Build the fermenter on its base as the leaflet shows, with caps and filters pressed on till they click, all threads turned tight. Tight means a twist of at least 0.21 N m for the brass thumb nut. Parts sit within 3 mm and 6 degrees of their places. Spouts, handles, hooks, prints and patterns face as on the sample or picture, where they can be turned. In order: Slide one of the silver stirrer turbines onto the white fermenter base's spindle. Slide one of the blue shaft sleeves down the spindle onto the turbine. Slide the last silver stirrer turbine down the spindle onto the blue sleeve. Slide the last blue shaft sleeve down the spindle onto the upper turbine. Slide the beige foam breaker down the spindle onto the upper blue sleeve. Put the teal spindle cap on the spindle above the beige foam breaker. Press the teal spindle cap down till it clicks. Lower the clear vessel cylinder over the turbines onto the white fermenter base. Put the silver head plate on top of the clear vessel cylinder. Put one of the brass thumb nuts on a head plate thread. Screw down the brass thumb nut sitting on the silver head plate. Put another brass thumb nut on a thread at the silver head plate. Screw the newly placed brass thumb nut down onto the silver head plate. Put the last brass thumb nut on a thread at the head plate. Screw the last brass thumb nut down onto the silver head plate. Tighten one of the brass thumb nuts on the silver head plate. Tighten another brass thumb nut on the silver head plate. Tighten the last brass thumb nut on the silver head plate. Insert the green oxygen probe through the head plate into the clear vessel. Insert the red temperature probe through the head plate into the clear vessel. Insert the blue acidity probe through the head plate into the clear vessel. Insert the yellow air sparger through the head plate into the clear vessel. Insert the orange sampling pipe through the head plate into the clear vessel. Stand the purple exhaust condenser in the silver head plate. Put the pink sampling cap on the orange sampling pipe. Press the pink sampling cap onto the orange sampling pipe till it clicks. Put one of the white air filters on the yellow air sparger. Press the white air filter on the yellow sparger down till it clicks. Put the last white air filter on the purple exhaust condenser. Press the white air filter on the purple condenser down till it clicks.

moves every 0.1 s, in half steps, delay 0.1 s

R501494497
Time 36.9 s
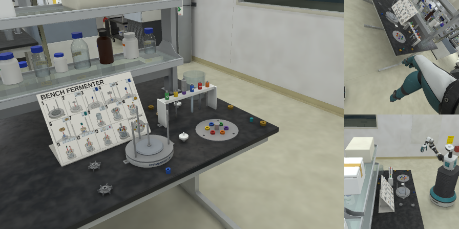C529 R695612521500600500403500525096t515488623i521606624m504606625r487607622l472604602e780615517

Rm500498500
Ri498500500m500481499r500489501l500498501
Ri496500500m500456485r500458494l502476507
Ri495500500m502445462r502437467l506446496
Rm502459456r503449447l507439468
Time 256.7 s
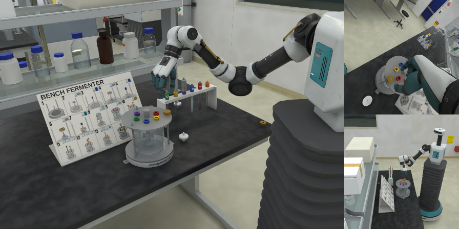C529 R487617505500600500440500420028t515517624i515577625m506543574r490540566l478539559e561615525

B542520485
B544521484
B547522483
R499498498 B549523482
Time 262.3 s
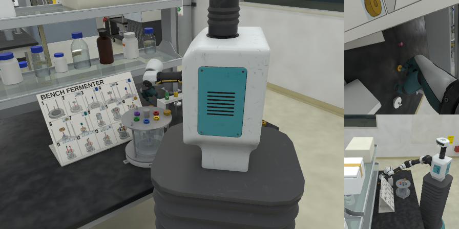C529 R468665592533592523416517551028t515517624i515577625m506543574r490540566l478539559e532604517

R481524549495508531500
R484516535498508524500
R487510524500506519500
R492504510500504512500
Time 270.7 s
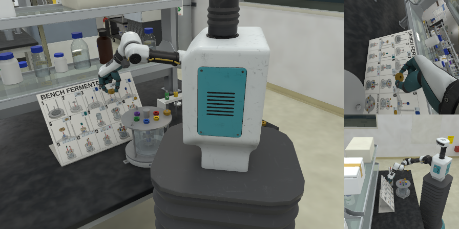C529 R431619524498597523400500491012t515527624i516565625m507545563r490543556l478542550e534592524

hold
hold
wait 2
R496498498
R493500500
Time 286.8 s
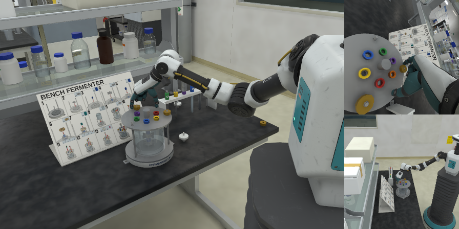C529 R466635517498597522401500490057t515500625i515601624m507544574r490540566l479539559e558612476

Ri498491502
Ri499490502
R504496507i499489502
R507496515i499488502
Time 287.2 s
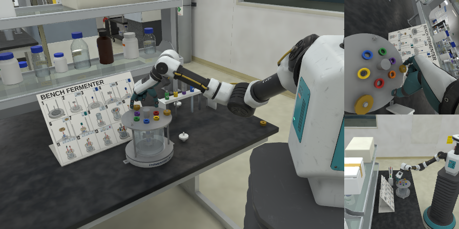C529 R466635517498597522401500490056t515500625i514600624m507544574r490540566l479539559e558612475

R510496520i499487502
R515496521i499486502
R520496518i500484502
R523498512i501484502
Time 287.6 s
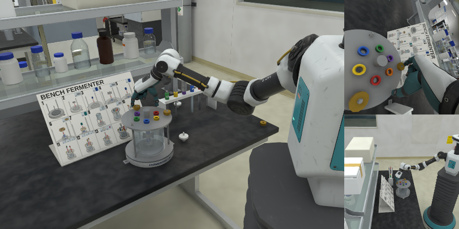C529 R467634521498597523400500490055t515500625i512597625m507544574r490540566l479539559e559610477

R523498503i503485501
R521498496i504490501
R519498489i503497500
R516496488i501508500
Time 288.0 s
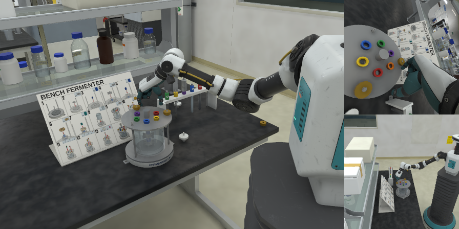C529 R472634521498597523400500491048t515500625i515583626m507544574r490540566l479539559e564610479

R514498484i500510500
R510498482
R505498478i500507499
R502496476i500506499
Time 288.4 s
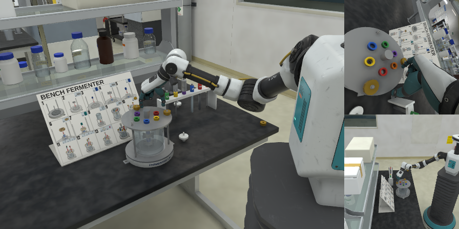C529 R474635518498597523400500491051t515500625i515590626m507544574r490540566l479539559e568610480

R497496476
R491496477i500506499
R487496482
R482496485i500508499
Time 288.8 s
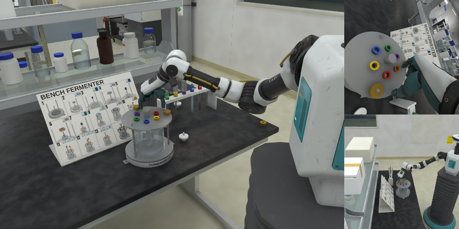C529 R473635514498597523400500491051t515500625i515590626m507544574r490540566l479539559e567612478

R480496491i500509498
R479496496i500509498
R479498504i499510498
R481498511
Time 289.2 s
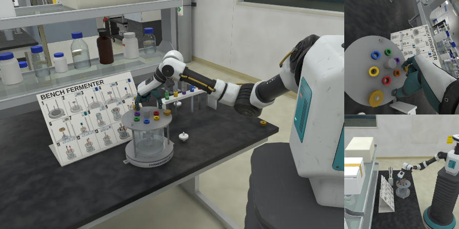C529 R469635513498597522400500490053t515500625i517593625m507544574r490540566l479539559e562613476

R484498517i497507499
R489496521
R496496524i497500500
R502496522i497496500
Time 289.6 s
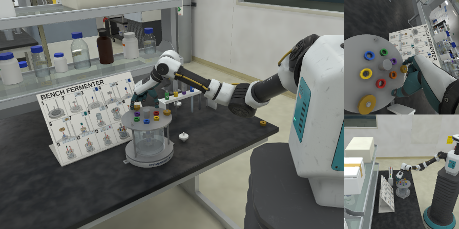C529 R467635517498597522400500490057t515500625i515602624m507544574r490540566l479539559e558612475

R507496519i498494501
R511494519i499492501
R517494516i499490502
R521496511i500488502
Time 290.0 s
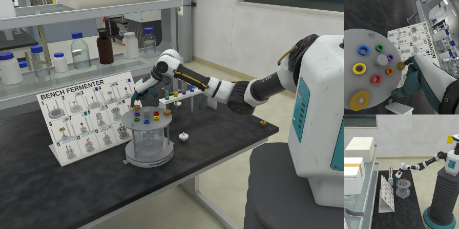C529 R467635521498597523400500490057t515500625i513602623m507544574r490540566l479539559e559610477

R521496504i501487502
R522496498i502487502
R522498489i503488502
R520498483
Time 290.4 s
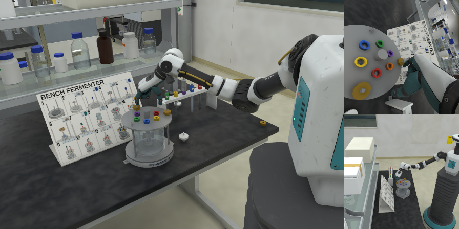C529 R471635521498597523400500491051t515500625i513590625m507544574r490540566l479539559e564610479

R516498481i503496501
R509498480i501503500
R506498480i500506500
R503496477i499506499
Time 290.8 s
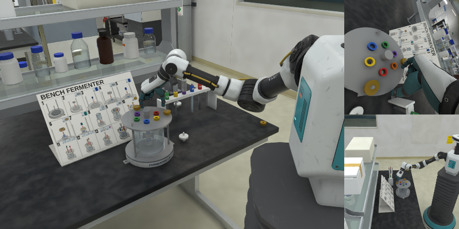C529 R473635518498597523400500491051t515500625i516589626m507544574r490540566l479539559e568610480

R499496479i499505499
R492496479
R487496482i500505500
R482496483
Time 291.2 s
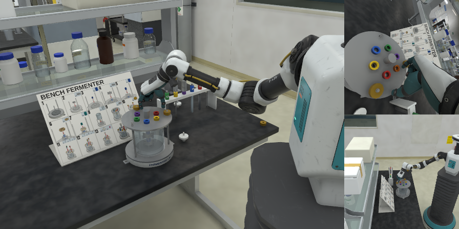C529 R473635515498597523400500491050t515500625i514588626m507544574r490540566l479539559e567612478

R481496488i501508499
R478498495i501511498
R479498504i500511498
R480498510i499512498
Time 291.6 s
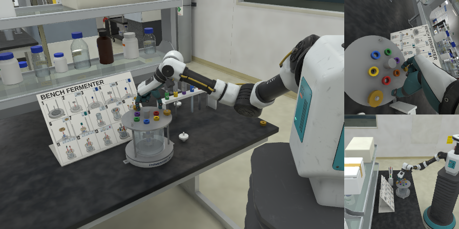C529 R469635513498597522400500490051t515500625i517589626m507544574r490540566l479539559e562613476

R484498517i498512498
R489498521i497507498
R495496519i497503499
Ri496499500
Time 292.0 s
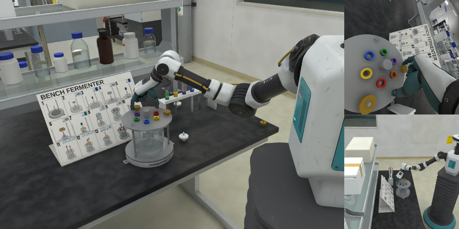C529 R467635516498597522401500490057t515500625i517602624m507544574r490540566l479539559e559612475

R502496503i497495501
Ri498493502
Ri499491502
Ri500490502
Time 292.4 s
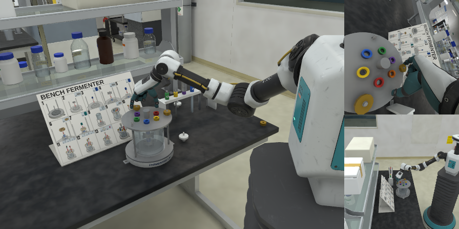C529 R466635517498597523400500490057t515500625i514602624m507544574r490540566l479539559e558612475

Ri500489502
Ri500488502
Ri501487502
R506494499i501486502
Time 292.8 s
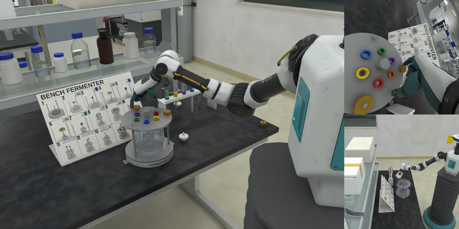C529 R466635517498597523400500490056t515500625i514600624m507544574r490540566l479539559e558612475

R504486500i501485502
R503474498i501484502
R501464497i501483502
R501458497i501483501
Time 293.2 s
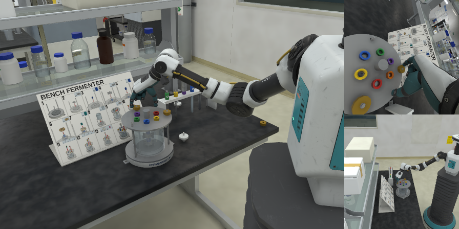C529 R466632517498597523400501491050t515500625i515588626m507544574r490540566l479539559e557611476

R498462497i500499500
R493464497i500509500
R493478497i500510500
Ri500506499
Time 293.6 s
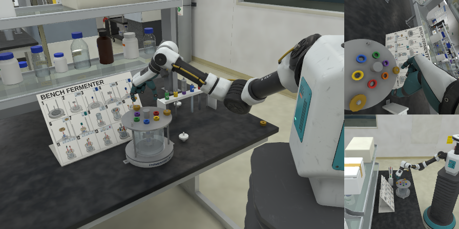C529 R465626517498597523400500491051t515500625i515589626m507544574r490540566l479539559e555609476

hold
hold
Ri500501500
R500502496
R495514496
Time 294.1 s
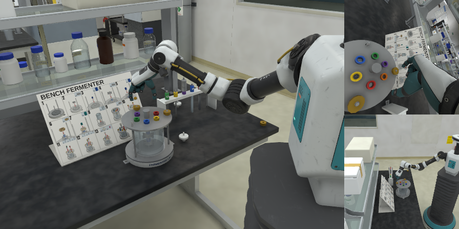C529 R465626517498597523400500491053t515500625i515593625m507544574r490540566l479539559e554609476

R492526495
R495530496
R498528497
R501526497
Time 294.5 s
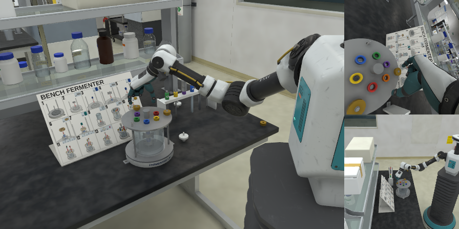C529 R463631517498597523400501491053t515500625i515593625m507544574r490540566l479539559e553611474

R508518502
R523506512
R529498517
R525496518
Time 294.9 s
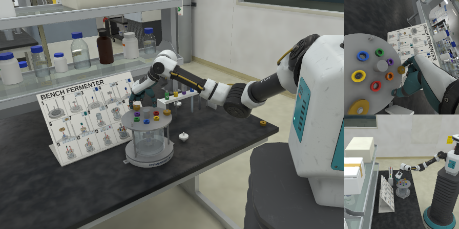C529 R465635518498597523400500490055t515500625i516598625m507544574r490540566l479539559e557611476

R521496515i499493501
R522496513i499489502
R525496506i500487502
R525496499i501485503
